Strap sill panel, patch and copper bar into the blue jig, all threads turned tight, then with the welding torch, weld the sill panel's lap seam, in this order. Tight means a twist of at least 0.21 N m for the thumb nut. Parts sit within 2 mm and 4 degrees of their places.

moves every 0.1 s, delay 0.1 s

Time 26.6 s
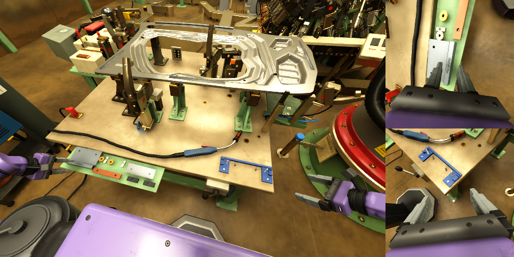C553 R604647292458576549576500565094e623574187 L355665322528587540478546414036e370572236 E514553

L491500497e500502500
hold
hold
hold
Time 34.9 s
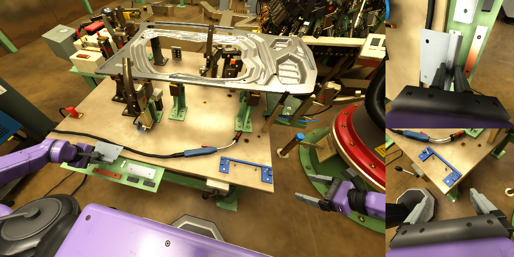C553 R604647292458576549576500565094e623574187 L395664331511594532477533409023e368565248 E514553

L577498504
L577498505
L576498505
L576497504500501499500
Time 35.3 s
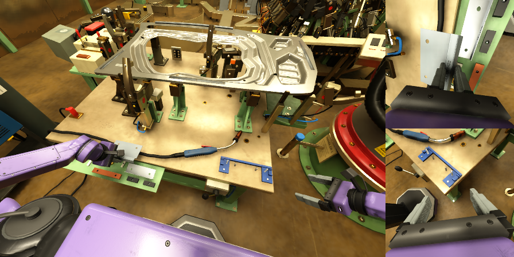C553 R604647292458576549576500565094e623574187 L419664332512594531477533408023e368570260 E514553

L576497502
L576497500
L576498498
L576498496
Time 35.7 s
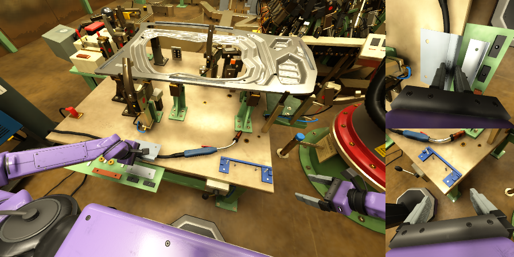C553 R604647292458576549576500565094e623574187 L443664332512594531477533408023e372579278 E514553

L576498493e535531562
L575498491e541533559
L575499488
L575498485
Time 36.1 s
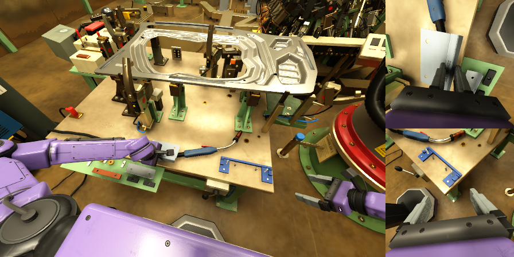C553 R604647292458576549576500565094e623574187 L464664331512594531477533408023e380586292 E514553

L575498483
L575498482e566524546
L575499481e571523540
L574499481e574520533
